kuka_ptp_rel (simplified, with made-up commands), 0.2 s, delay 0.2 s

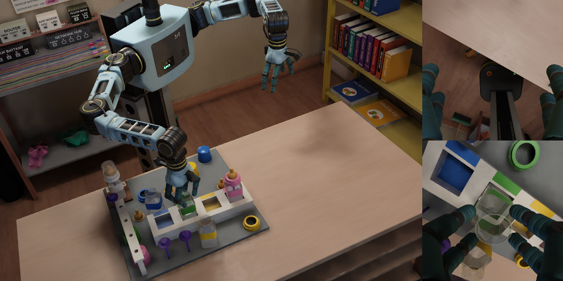R joints 89 63 -86 72 -92 93 95, 526 -457 137, 0 0 -100, -5 100 0, 35, tips 19 -25 131, 19 26 131, -19 26 130, -19 -25 131. L joints 106 21 -91 71 -77 99 -39, 539 91 253, 0 0 -100, 0 -100 0, 112, tips 19 66 131, 19 -66 131, -19 -66 131, -19 66 131. Torso joints 678. Base. Camera 1221 -1055 1107, -52 56 -64, 79 60 -11

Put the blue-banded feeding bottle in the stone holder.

R: PTP_REL {A1 2.29, A2 0.60, A3 0.91, A4 0.76, A5 0.16, A6 3.18, A7 -2.84}
R: GRIP(33.5)
R: SET_thumb({thumb_x 0.0, thumb_y -1.1, thumb_z 0.0})
R: SET_index({index_x 0.0, index_y 1.2, index_z 0.0})
L: PTP_REL {A1 0.01, A2 0.07, A3 0.01, A4 0.11, A5 0.00, A6 -0.01, A7 0.04}
